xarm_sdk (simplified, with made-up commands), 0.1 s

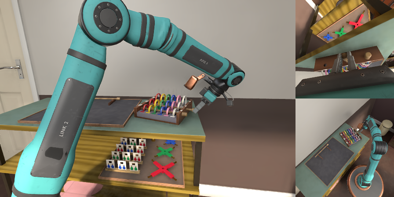R 376 -630 40, 36 49 -80, -81 59 0, 16. Camera -340 -292 314, 95 -13 -27, -14 -99 -3
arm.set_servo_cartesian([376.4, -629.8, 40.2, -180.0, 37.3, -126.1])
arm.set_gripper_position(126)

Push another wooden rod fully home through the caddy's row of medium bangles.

arm.set_servo_cartesian([385.4, -618.0, 39.7, -180.1, 37.3, -126.1])
arm.set_gripper_position(3)
